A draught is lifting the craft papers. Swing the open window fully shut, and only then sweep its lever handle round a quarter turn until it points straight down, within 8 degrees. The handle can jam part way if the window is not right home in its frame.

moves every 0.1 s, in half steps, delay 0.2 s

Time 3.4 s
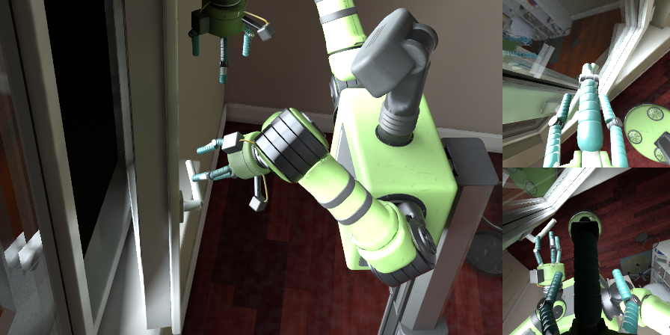C544 R497730559500600500493500600102e543690609 L491771527427562529545512589059e524689458

L470524512
L459536516
L457538517
L462532514
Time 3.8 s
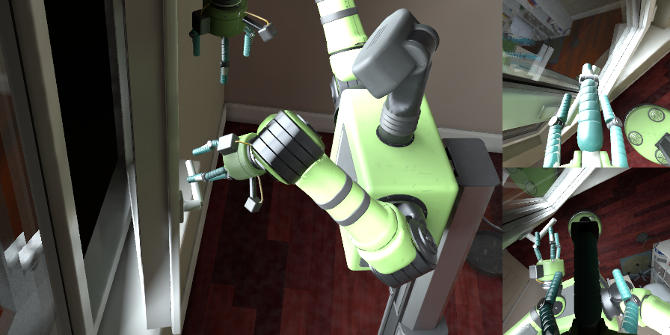C544 R497730559500600500493500600102e543690609 L488773528427562529544512589059e522691459

L471524510
L485512505500500500500
hold
hold
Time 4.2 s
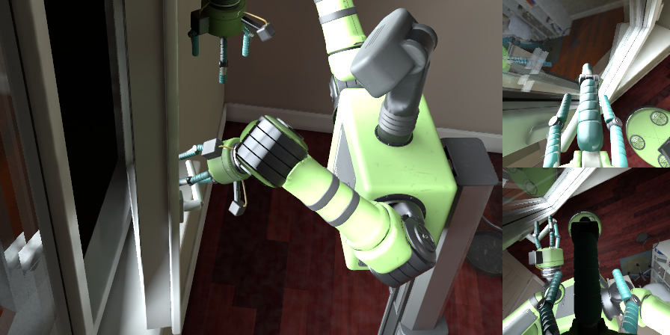C544 R497730559500600500493500600102e543690609 L481779530427562529544512589059e517696462

L500500500500500500460
L500500500500500500460
L500500500500500500460
L500500500500500500467
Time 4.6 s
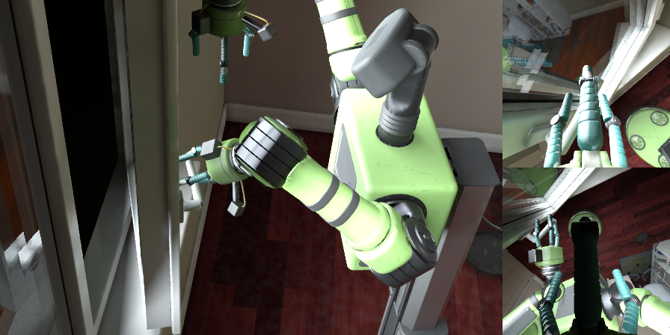C544 R497730559500600500493500600102e543690609 L481779530427562528544512589044e517697463

hold
hold
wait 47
L486502494499504498500
L466502490499508498500
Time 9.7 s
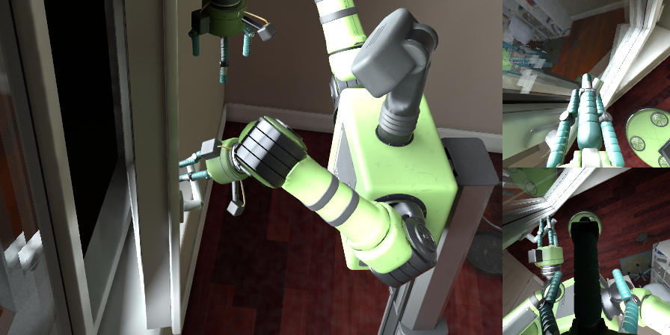C544 R497730559500600500493500600102e543690609 L481779531426561529544512589025e517697463

L437502485497516499500e492508457
L416500484497520499500e490510449
L405500485498522501500e488514450
L404500487497522499500e488518454
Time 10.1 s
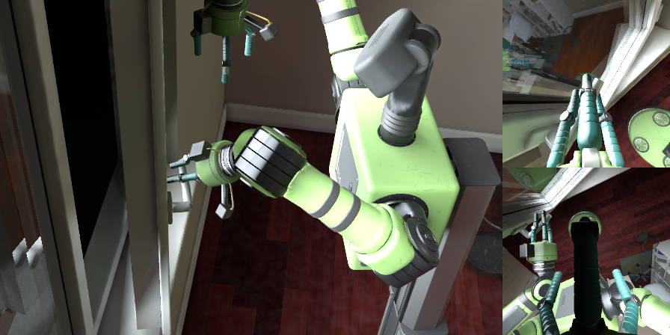C544 R498730559500600500493500600102e543690609 L474779529429561534550511586025e515698458

L409500492497522499500e483528457
L415500495497520499500e479538463
L426502499497518499500e482534478
L436502501497516499500
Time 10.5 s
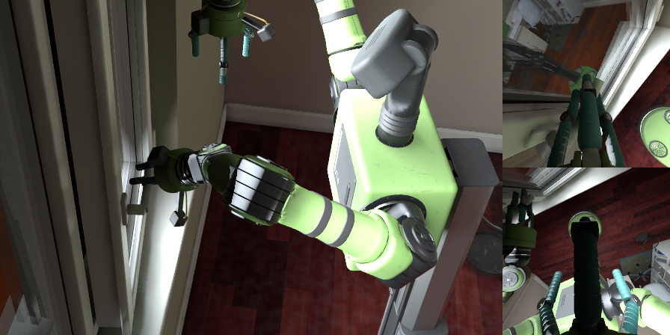C544 R497730559500600500493500600102e543690609 L457779527435561544563511577025e512703449

L449502501
L465502502
L480500501
hold
